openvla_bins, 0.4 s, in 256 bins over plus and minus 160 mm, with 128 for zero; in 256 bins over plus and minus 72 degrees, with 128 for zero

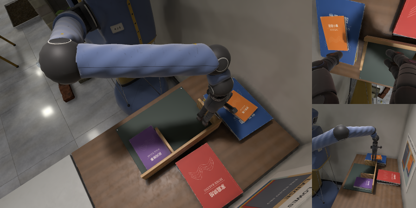R 265 26 870, 21 34 92, -74 67 -8, 123, tips 0 -73 177, 15 72 178, -15 72 178. Base. Camera 992, -10 -43 -90

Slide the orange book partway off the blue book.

201 94 135 122 121 129 207 128 128 128 128 128 128 128 128 128 128 128 128
